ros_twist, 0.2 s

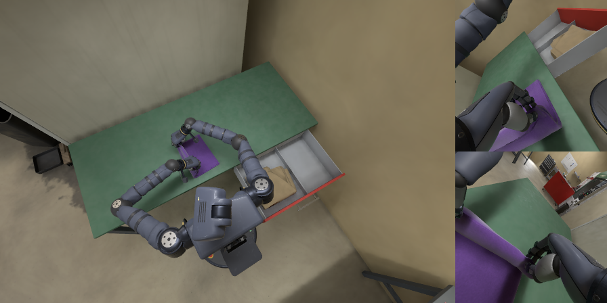R 626 4 917, 12 2 -99, -3 100 2, 4, tips 15 40 123, 21 60 126, 4 59 125, -12 53 122, -27 55 109. L 424 -12 922, 0 -2 -100, -7 100 -2, 5, tips 15 -39 123, 22 -60 126, 4 -59 126, -12 -54 122, -28 -54 110. Base. Camera -20 26 2183, 33 -20 -92, -50 -87 1

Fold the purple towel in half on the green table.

right_twist: {linear: {x: 0.004, y: -0.058, z: -0.012}, angular: {x: 0.01, y: -0.01, z: 0.04}}
right_gripper: {position: 0.000}
right_thumb: {thumb_x: 0.000, thumb_y: 0.000, thumb_z: 0.000}
right_index: {index_x: 0.000, index_y: 0.000, index_z: 0.000}
right_middle: {middle_x: 0.000, middle_y: 0.000, middle_z: 0.000}
right_ring: {ring_x: 0.000, ring_y: 0.000, ring_z: 0.000}
right_little: {little_x: 0.000, little_y: 0.000, little_z: 0.000}
left_twist: {linear: {x: 0.005, y: -0.060, z: -0.014}, angular: {x: 0.01, y: -0.03, z: 0.04}}
left_gripper: {position: 0.000}
left_thumb: {thumb_x: 0.000, thumb_y: 0.000, thumb_z: 0.000}
left_index: {index_x: 0.000, index_y: 0.000, index_z: 0.000}
left_middle: {middle_x: 0.000, middle_y: 0.000, middle_z: 0.000}
left_ring: {ring_x: 0.000, ring_y: 0.000, ring_z: 0.000}
left_little: {little_x: 0.000, little_y: 0.000, little_z: 0.000}
cmd_vel: {linear: {x: 0.000, y: 0.000}, angular: {z: 0.00}}
